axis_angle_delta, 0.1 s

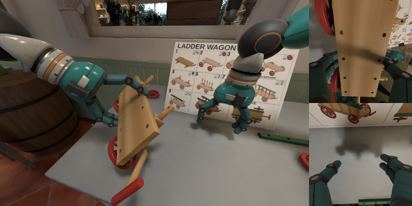R 424 -228 796, 1 1 -100, -34 -94 -1, 94, tips 0 -56 145, 12 55 147, -12 55 147. L 419 52 879, 15 -69 -71, 15 -69 71, 98, tips 0 59 146, 12 -56 147, -12 -56 147. Base. Head -3 36. Camera 195 -5 1050, 81 -4 -58, -5 -100 0

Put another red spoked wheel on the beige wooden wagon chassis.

right position: 0.0 0.0 0.0; gripper: 9.4; thumb: 0.0 0.0 0.0; index: 0.0 0.0 0.0; middle: 0.0 0.1 0.0
left position: 0.0 0.0 0.1; gripper: 8.3; thumb: 0.0 -2.6 0.0; index: 0.0 2.1 0.0; middle: 0.0 2.1 0.0
base: 0.1 0.0 0.7
head: -0.1 -0.1
